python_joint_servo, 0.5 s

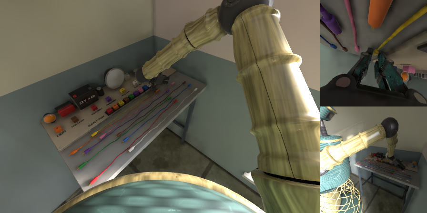R joints 118 0 39 93 -109 -73 -46, 874 -6 31, 65 -50 -57, 61 79 0, 17. Torso joints 570. Base. Camera 129 2 568, 68 2 -73, 3 -100 0
arm.servo_j([2.063, -0.007, 0.685, 1.626, -1.908, -1.275, -0.811])
arm.gripper.move(0.017)
torso.move(0.570)
base.move(0.000, 0.000, 0.000)

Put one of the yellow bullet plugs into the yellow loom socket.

arm.servo_j([2.061, -0.008, 0.685, 1.626, -1.909, -1.275, -0.811])
arm.gripper.move(0.000)
